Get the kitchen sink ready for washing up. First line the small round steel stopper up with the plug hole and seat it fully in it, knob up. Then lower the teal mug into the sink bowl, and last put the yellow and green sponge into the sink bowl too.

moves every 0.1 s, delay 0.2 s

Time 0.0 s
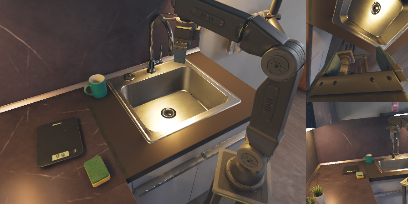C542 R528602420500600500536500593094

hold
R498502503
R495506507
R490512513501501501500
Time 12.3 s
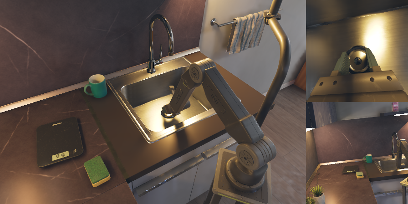C542 R522721475466573559587500550044

R491465498500498500540
R482459496500496500540
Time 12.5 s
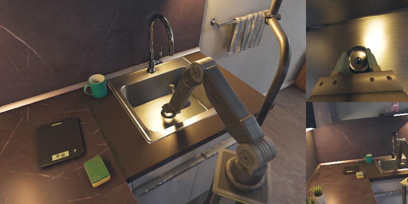C542 R522718475466573559587500550044

R473457494500495500540
R465458492500493500540
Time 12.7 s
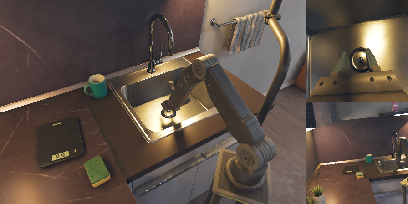C542 R521711475465573559586500551044

R462461492500492500536
R459463491500492500500
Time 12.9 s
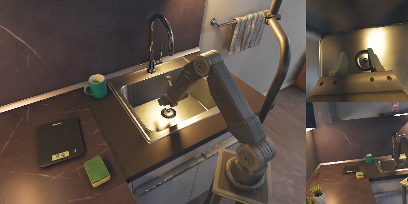C542 R515701473463573558584500554058

R457465491500493500500
R456467491500493500500
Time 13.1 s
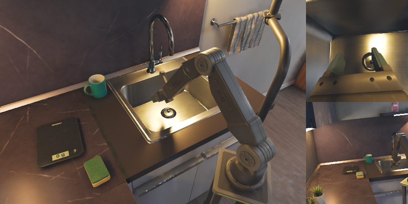C542 R507693472460573555581500559076

R455468490500492500500
R453470490500492500500
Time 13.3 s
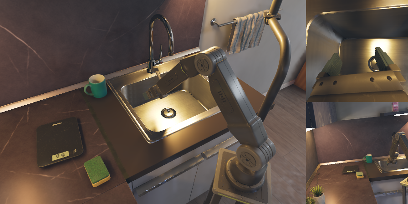C542 R498685470457573553578500563093

R452471490500492500500
R453473491500489500500
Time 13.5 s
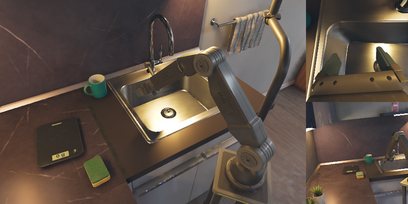C542 R489678468454573551574500567094

R454475491500486501500
R456479493500483501500
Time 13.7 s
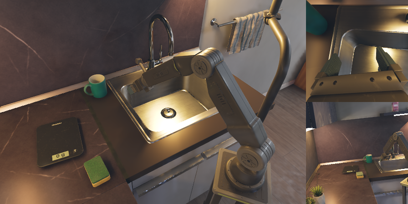C542 R479672466452573548570500571094

R457481494501482501500
R459484496501482501500
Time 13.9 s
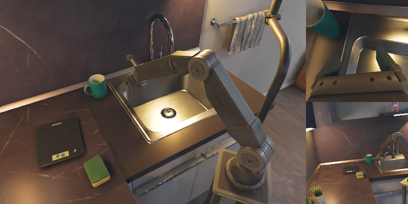C542 R471668465448573544565500576094

R461487499500483501500
R465491502500487501500
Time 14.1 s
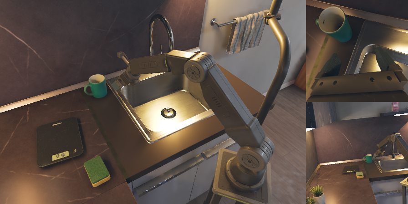C542 R460663463441573536552500585094

R469495504500492501500
R478497504500495500500
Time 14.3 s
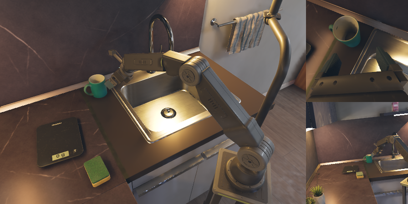C542 R451660463437572528541500591094

R486499504
R493499503
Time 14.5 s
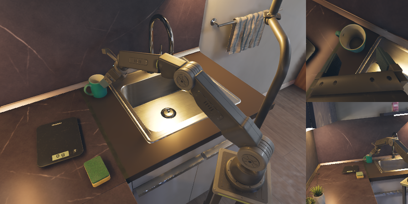C542 R444659464435572524534500594094

R497500502
R499500501
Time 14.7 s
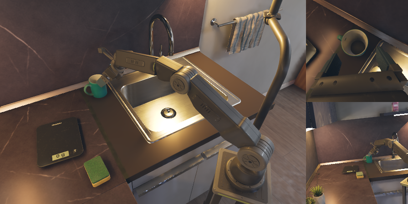C542 R441658465435572522532500595094

hold
hold
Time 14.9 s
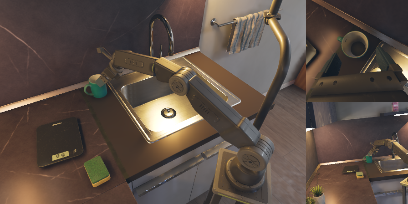C542 R440659465435572522532500595094

R497504501501499502500
R493508502501499504500
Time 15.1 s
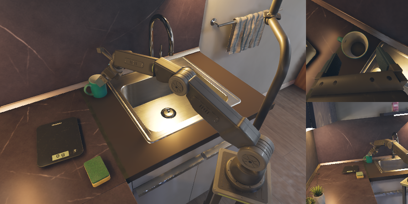C542 R440659465435572522533500595094

R489514503502498505500
R486516503502497505500
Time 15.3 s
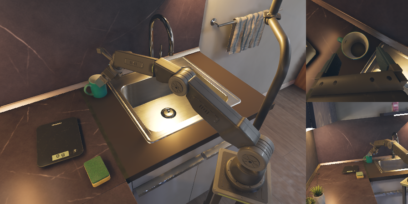C542 R439660465433571522532500595094

R487515503501498504500
R489513503
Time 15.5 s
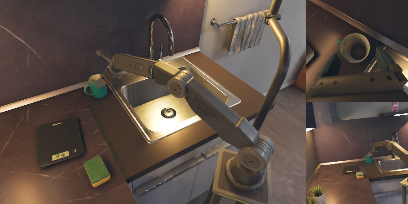C542 R438662466431569522531500595094

R491510502
R493508501500500500460
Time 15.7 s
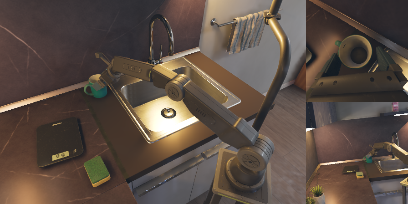C542 R434666467428566522529500596094

R496505501500500500460
R498503501500500500460
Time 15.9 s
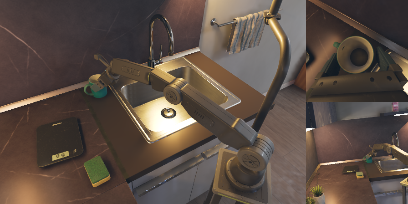C542 R432668467428566522529500596094

hold
hold
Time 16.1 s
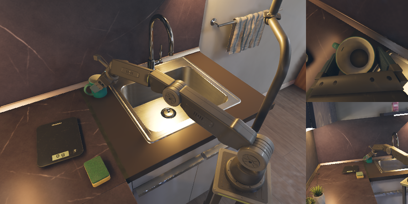C542 R432669467428566522529500596094

R500500500500500500460
R500500500500500500460
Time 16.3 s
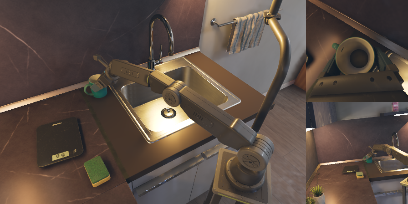C542 R432669467428566522529500596081

R500500500500500500490
R500500500500500500490
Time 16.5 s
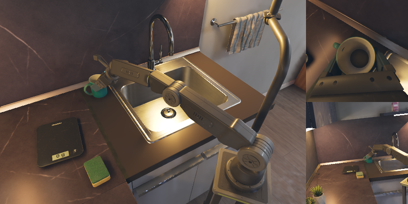C542 R432669467428566522529500596078

R500500500500500500490
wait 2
R500494500
R502486500500501500500
R508475501500504500500
R517471503500508500500
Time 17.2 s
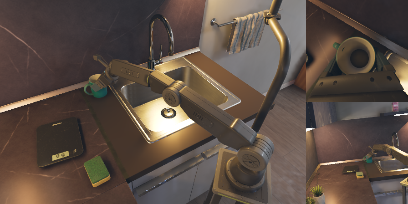C542 R432669467429567522529500596078

R526474504500513500500
R531481505500517500500
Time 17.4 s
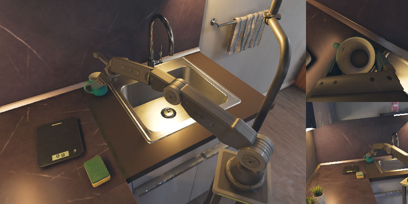C542 R433664467429567523531500595078

R533488505501518500500
R535493506501518500500
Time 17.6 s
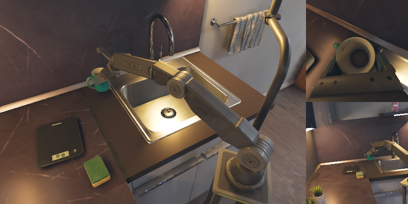C542 R438658468432567530540500592078

R542498506500516500500
R549502507500513501500
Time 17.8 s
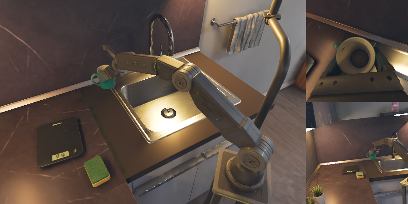C542 R445656469436566539552500586078

R552508506500510501500
R552515504500508500500
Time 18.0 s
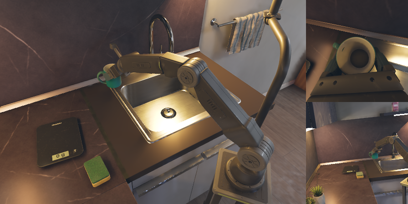C542 R454655470441566546562500579078

R550521503500507499500
R547526502500506500500
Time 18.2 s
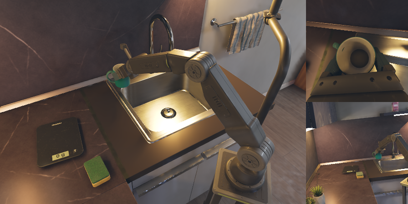C542 R462656472444566550566500575078

R542533500500505500500
R537539498499504500500
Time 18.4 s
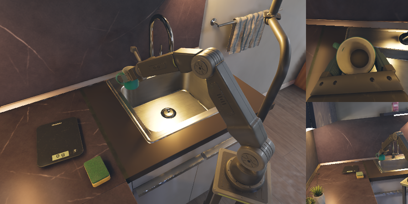C542 R476661472447566554571500570078

R528544496499503500500
R520548494500502500500
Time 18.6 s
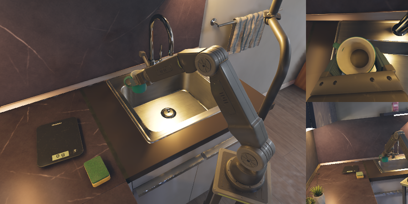C542 R483666472449566555574500568078

R512549495
R506547497500501500500
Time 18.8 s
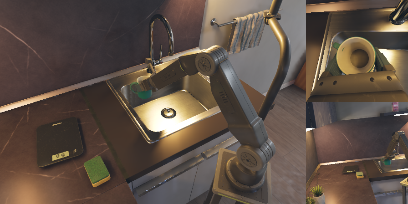C542 R491677471450566556575501566078

R502539498
R501531499
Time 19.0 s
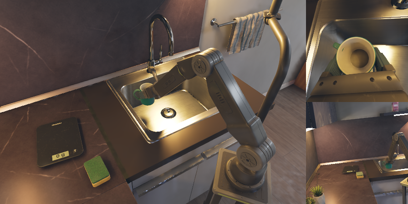C542 R494685470451566557576500565078

R500521500
R500513500
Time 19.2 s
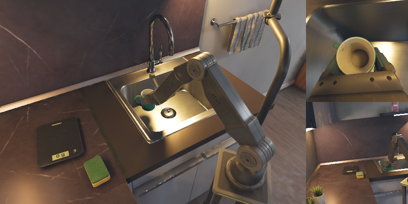C542 R495697470451566557577500564078

R500506500
R500502499
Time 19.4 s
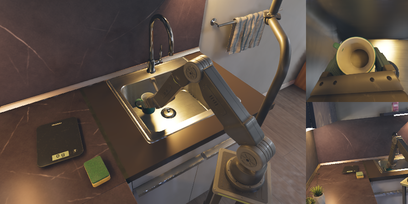C542 R495702470451566557577500564078

hold
hold
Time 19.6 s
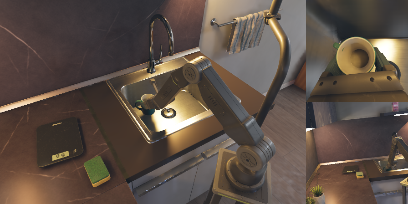C542 R495704470451566557577500564078

R500506500
R500512500
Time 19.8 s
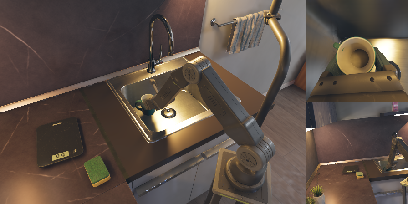C542 R495704470451566557577500564078

R500514500
R500511500
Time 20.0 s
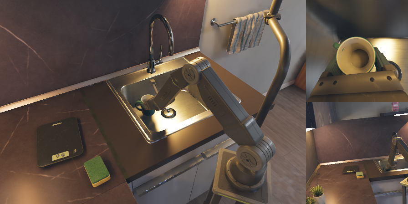C542 R495705470451566557576500564078

R500511500
R500509500
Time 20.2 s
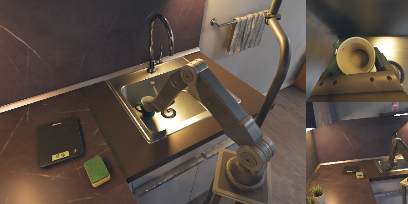C542 R495709470451566557576500564078

R500505500
hold
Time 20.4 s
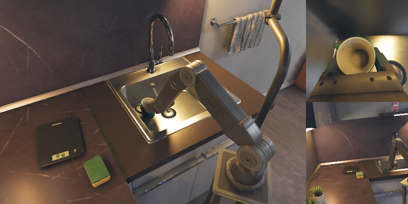C542 R494711470451566557576500564078

hold
R500501499500500500516
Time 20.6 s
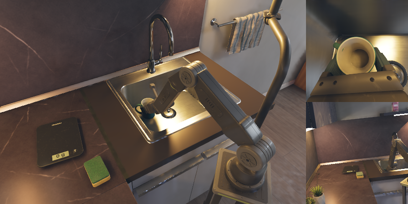C542 R494711470451566557576500564078

R500500499
hold
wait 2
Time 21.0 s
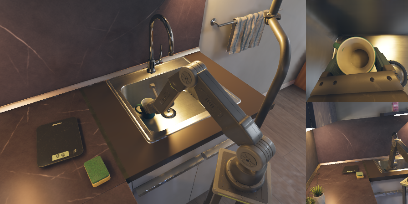C542 R494711470451566557577500564078

hold
hold
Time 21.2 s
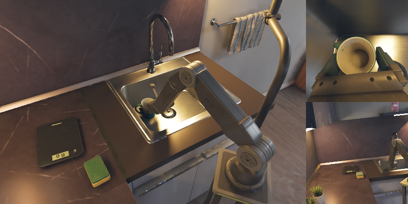C542 R494711470451566557576500564094

hold
R500493500
R500484500
R500474500
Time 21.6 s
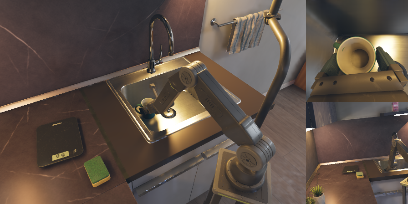C542 R494711470451566557576500564094

R501468499
R501461495499500500500
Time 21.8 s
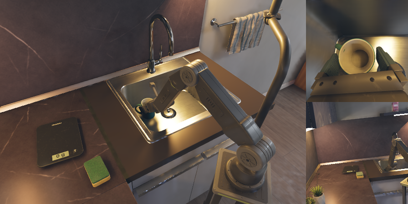C542 R494708470451566557576500564094

R501458488498500499500
R499456478495499499500
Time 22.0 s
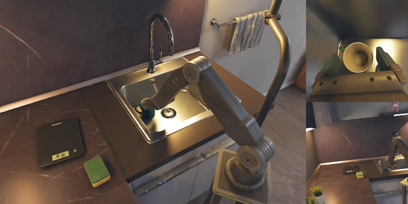C542 R495701469451566557576500564094

R497458469493499499500
R493463461490499498500
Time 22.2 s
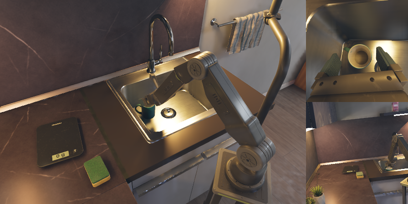C542 R495692467452567556577501564094

R489469455487499497500
R485477450486499497500
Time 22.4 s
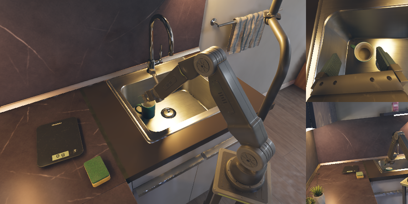C542 R495685463452569554576503565094

R482483447486500496500
R479489446486500495500
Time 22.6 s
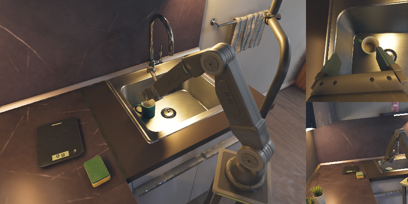C542 R492676451453575546576508565094

R478493446486500494500
R476496445486500494500
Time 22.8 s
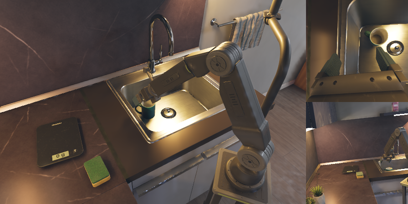C542 R488672440455581538576513564094

R476498446487500493500
R476499447488500492500
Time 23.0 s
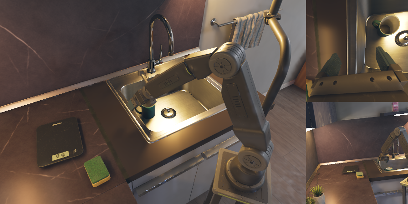C542 R484671429458586529577516562094

R475500447489501491500
R475500447490501490500
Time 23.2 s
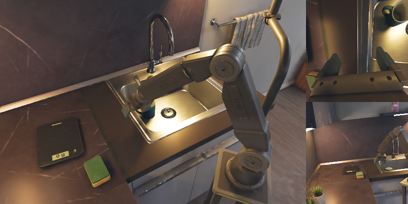C542 R479670418463590521577518561094

R476500448491501490500
R477499448492502490500
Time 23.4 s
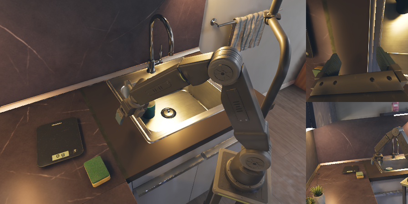C542 R474670407469594514579517559094

R477499448494502489500
R477498448495502489500
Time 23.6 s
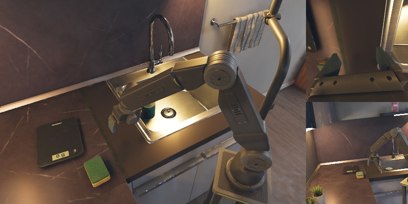C542 R468669396476597508581515557094

R478499449496502489500
R479500451498501491500
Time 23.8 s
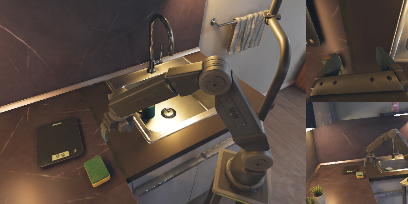C542 R465669387482598505582513555094

R480501454499501493500
R483502461499501496500
